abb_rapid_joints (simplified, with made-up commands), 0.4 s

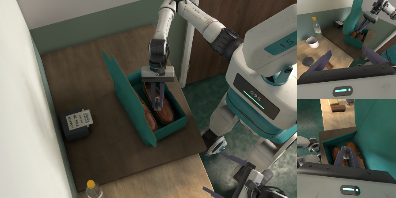R joints -43 79 53 135 -83 71 -12, 367 -286 155, 35 40 -85, 75 -66 0, 19. L joints 41 35 -11 116 -84 92 -6, 428 90 254, 11 -84 -53, -90 -31 31, 128. Torso joints 341. Base. Camera 905 260 1722, -30 -34 -89, -75 67 0
T_ROB_R: MoveAbsJ [-42.9,78.9,52.9,135.1,-82.7,70.8,-11.8], v10, fine, tool0;
T_ROB_R: g_MoveTo 19.1;
T_ROB_L: MoveAbsJ [40.7,34.8,-11.2,115.7,-83.6,91.7,-5.5], v10, fine, tool0;
T_ROB_L: g_MoveTo 128.0;
Set_torso [341.0];
Set_base [0.0,0.0,0.0];

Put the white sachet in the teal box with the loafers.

T_ROB_R: MoveAbsJ [-42.8,79.7,52.2,134.9,-83.0,69.6,-11.7], v20, fine, tool0;
T_ROB_R: g_MoveTo 18.6;
T_ROB_L: MoveAbsJ [40.7,34.8,-11.2,115.6,-83.5,91.7,-5.6], v10, fine, tool0;
Set_base [-0.2,0.0,0.0];
